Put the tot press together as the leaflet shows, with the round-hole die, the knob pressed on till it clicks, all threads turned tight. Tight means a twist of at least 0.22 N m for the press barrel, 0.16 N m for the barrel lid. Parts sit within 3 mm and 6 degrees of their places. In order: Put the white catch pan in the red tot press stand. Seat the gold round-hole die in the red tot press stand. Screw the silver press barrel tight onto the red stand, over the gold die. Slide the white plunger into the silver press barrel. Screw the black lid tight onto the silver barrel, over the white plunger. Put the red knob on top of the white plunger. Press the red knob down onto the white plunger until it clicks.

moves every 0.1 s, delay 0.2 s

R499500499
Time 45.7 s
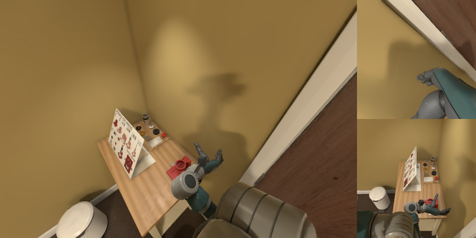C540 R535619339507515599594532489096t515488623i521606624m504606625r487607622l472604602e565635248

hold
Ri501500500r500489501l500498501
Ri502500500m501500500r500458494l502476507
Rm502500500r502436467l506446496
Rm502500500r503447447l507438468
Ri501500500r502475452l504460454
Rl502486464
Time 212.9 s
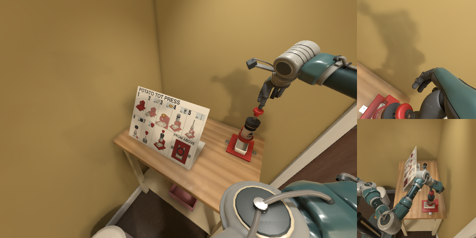C540 R591573364500600500552500585044t515517624i524576625m506576625r490540566l479539559e610537266

R499509499
R499511500
R499512500
R499513500
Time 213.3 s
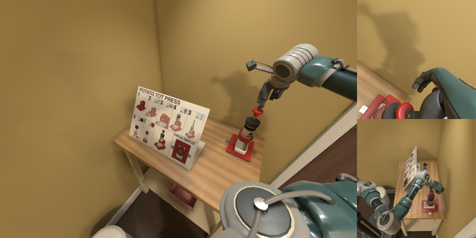C540 R591574364499600500552500585043t515518624i524576625m506576625r490540566l479539559e611538267

hold
R499513501
Rt499498501
hold
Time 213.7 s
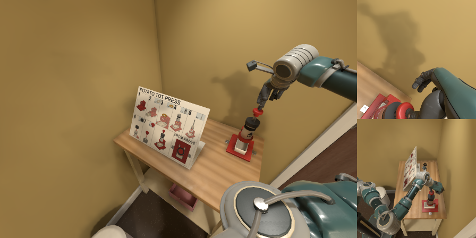C540 R591574365498600500552501585043t515518624i524576625m506576625r490540566l479539559e611538268

hold
R497496498502500497500t499491501i500506500m500506500
R494479494505500495500t499488501i500508500m500508500e500498493
R488463483512500492500e501497479
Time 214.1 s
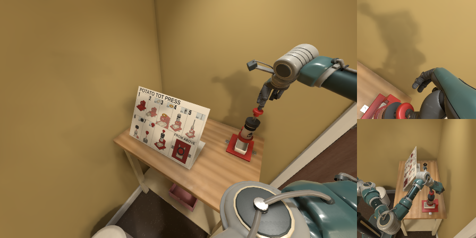C540 R591574365498600499552502585044t515518624i524576625m506576625r490540566l479539559e611538268

R481455470518499489500t500497500e503505471
R480459467519499489500t501502500e506520477
R483467473518500490500e507529489
R487476480514500492500e505527497
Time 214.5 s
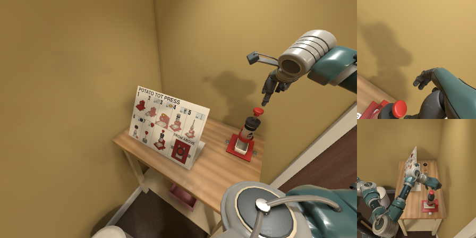C540 R586559356510598517551480584062t514507625i524584625m507584625r490540566l479539559e611537260

R489482485510500494500e503522503
R493489491505500497500e502513502
R496495497502500499500e501505501
hold
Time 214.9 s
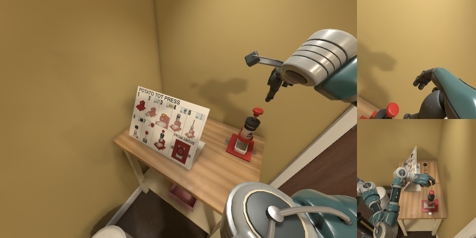C540 R582549348520591535548459578060t515509625i524584625m507584625r490540566l479539559e613549257

hold
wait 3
R498500501
hold
hold
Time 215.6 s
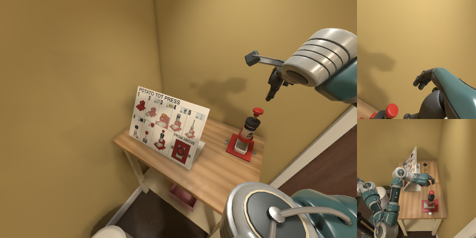C540 R582549348520591536548459578060t515509625i524584625m507584625r490540566l479539559e613549258

hold
hold
hold
hold
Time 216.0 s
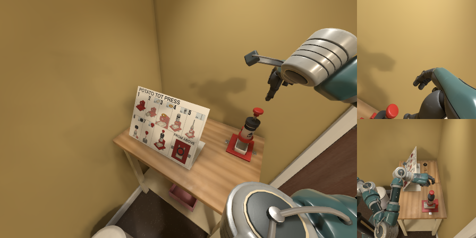C540 R582549349520591536548459578060t515509625i524584625m507584625r490540566l479539559e613549258

hold
hold
hold
hold
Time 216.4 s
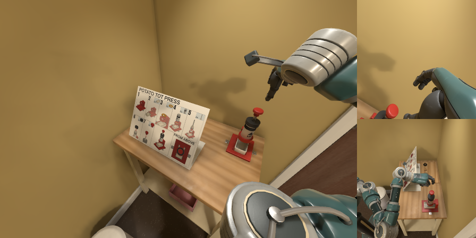C540 R582549349520591536548459578060t515509625i524584625m507584625r490540566l479539559e613549258

done
